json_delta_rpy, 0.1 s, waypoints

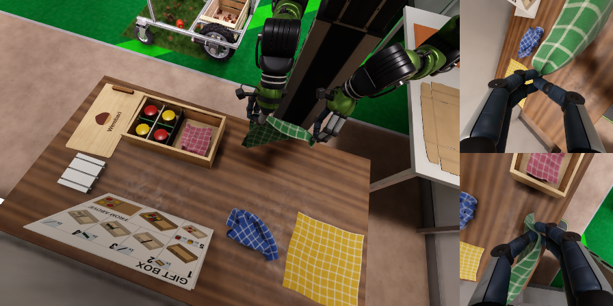R 394 -211 287, -6 -17 -98, -86 -49 13, 0, tips 0 -6 146, 12 5 147, -12 5 148. L 393 -14 287, 63 -13 -76, -76 -32 -57, 0, tips 0 4 142, 12 -7 146, -12 -2 144. Base. Camera 776 -191 813, -41 -8 -91, -34 94 7

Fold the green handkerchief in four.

{"right": {"position": {"x": 8.6, "y": 12.4, "z": 22.0}, "thumb": {"thumb_x": 0.0, "thumb_y": 22.1, "thumb_z": -12.5}, "index": {"index_x": 0.0, "index_y": -17.6, "index_z": -8.6}, "middle": {"middle_x": 0.0, "middle_y": -18.5, "middle_z": -9.6}}, "left": {"position": {"x": 8.4, "y": 1.8, "z": -14.7}, "rotation": {"roll": -4.9, "pitch": -0.9, "yaw": -0.8}, "thumb": {"thumb_x": 0.0, "thumb_y": -12.6, "thumb_z": -6.5}, "index": {"index_x": 0.0, "index_y": 13.0, "index_z": -6.6}, "middle": {"middle_x": 0.0, "middle_y": 8.8, "middle_z": -4.4}}, "base": {"forward": 0.0, "left": -0.5, "turn_left": 0.0}}
